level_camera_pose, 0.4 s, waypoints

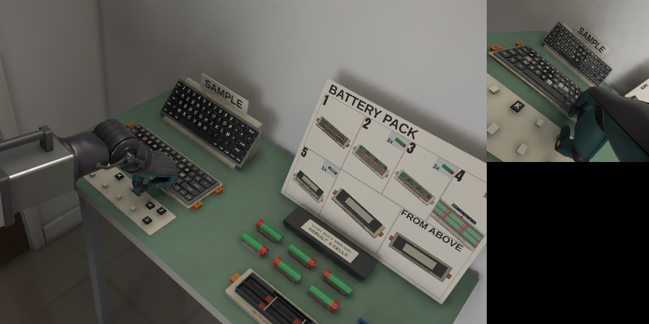R -108 795 761, -5 100 -2, 66 5 75, 4, tips 18 31 104, 18 65 105, 6 36 86, -9 31 78, -19 33 70. Base. Camera 811, 8 67 74, 99 -12 0
R473699440495600498566505575004t500500500i500500500m500500500r500500500l500500500 B500500500

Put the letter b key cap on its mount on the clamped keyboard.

R474701431498600499564502577004r500500499l501499500
